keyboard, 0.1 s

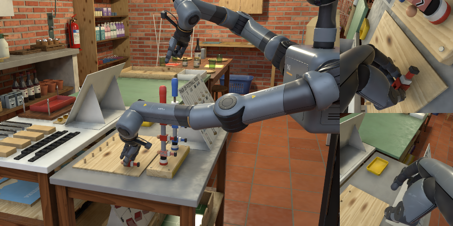R -6 191 1401, -43 90 -3, 19 13 97, 19, tips 17 22 124, 26 71 125, 6 44 75, -13 40 67. L -163 546 1191, -36 93 10, -29 -1 -96, 14, tips 17 -31 123, 25 -61 125, 6 -62 125, -13 -56 121. Base. Camera 586, 0 29 96, 100 0 0

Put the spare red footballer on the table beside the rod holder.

L> r14 s6 x13
